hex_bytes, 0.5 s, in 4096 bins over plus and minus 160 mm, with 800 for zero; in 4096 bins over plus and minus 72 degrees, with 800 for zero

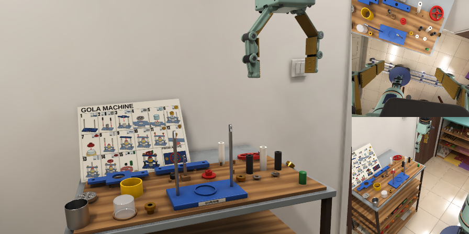R 275 30 678, 1 100 0, 92 -1 38, 176. Base. Camera 1270, -1 18 98, 100 6 0

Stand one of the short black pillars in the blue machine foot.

8008008008008008000008A8BF9843
